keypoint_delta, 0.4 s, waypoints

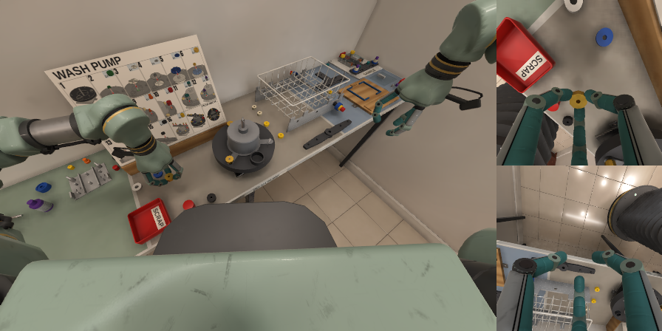R 414 345 362, 0 100 1, -96 0 -27, 45, tips 0 -30 147, 26 15 146, -26 15 146. L -253 467 254, 0 100 0, -44 0 90, 21, tips 0 18 146, 17 -10 146, -15 -8 146. Base. Camera 556, 0 85 53, 100 0 0

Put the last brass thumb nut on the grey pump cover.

R501501501505500501496500498t500500500i500500500m500500500 L645443527511501488486501510t500488494i484510491m516509491 B500500500
